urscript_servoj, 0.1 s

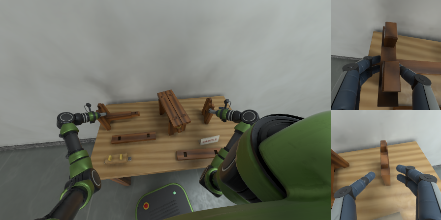R joints 59 2 122 64 -104 60, 452 -516 967, 73 -25 -63, -32 -95 0, 46, tips 0 -32 145, 12 31 146, -12 31 147. L joints 14 27 79 58 -89 56, 739 232 904, 66 -22 -72, -24 -97 7, 20, tips 0 20 145, 12 -17 145, -12 -17 145. Torso joints 577. Base. Camera 104 -27 1578, 59 -22 -78, -35 -94 0
servoj([1.0303, 0.0419, 2.1311, 1.1241, -1.8137, 1.0438]) # right
rq_move(162) # right
set_thumb([0.000, -0.032, 0.145]) # right
set_index([0.012, 0.031, 0.146]) # right
set_middle([-0.012, 0.031, 0.147]) # right
servoj([0.2388, 0.4678, 1.3840, 1.0150, -1.5595, 0.9785]) # left
rq_move(215) # left
set_thumb([0.000, 0.020, 0.145]) # left
set_index([0.012, -0.017, 0.145]) # left
set_middle([-0.012, -0.017, 0.145]) # left
set_torso([0.577])
set_base([0.000, 0.000, 0.0000])

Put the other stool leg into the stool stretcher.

servoj([0.9772, 0.0738, 2.0147, 1.0801, -1.7433, 0.9777]) # right
rq_move(169) # right
set_thumb([0.000, -0.029, 0.144]) # right
set_index([0.012, 0.028, 0.146]) # right
set_middle([-0.012, 0.028, 0.146]) # right
servoj([0.2399, 0.4694, 1.3788, 1.0165, -1.5591, 0.9757]) # left
rq_move(244) # left
set_thumb([0.000, -0.004, 0.134]) # left
set_index([0.012, -0.001, 0.139]) # left
set_middle([-0.012, 0.000, 0.138]) # left
set_base([0.000, 0.000, 0.0005])
